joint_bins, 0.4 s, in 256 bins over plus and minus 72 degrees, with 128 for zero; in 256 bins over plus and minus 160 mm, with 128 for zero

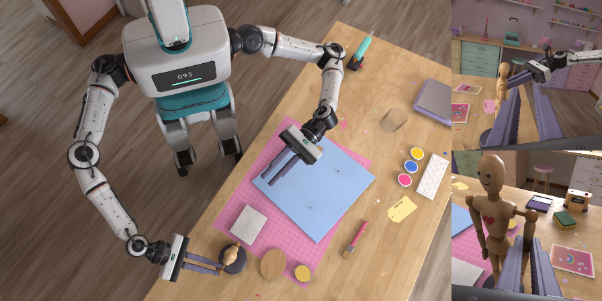R joints 92 23 -118 49 2 36 -82, 728 -51 220, 44 78 -43, 85 -52 -7, 12. L joints 37 69 -31 112 -49 34 -32, 526 168 362, 51 -85 -14, -78 -52 34, 20. Torso joints 376. Base. Camera 755 20 1208, -38 5 -92, 24 97 -5

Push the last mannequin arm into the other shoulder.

129 130 128 137 127 122 129 1 128 128 128 128 128 128 128 41 128 128 128 128
